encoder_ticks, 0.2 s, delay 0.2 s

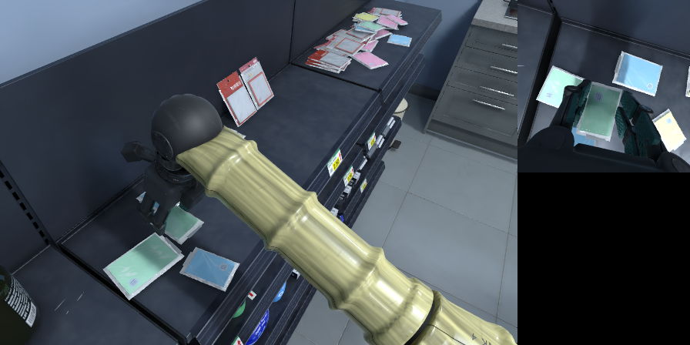R joints 80 -16 -115 71 -73 86 -3, 951 -508 81, 24 -28 -93, -74 -67 1, 52. Torso joints 786. Camera 889 -92 555, -17 -70 -69, -98 21 3
2961,1867,740,2857,1222,3025,2019,52,786

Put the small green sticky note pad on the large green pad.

2974,1885,743,2741,1233,2997,2059,42,786
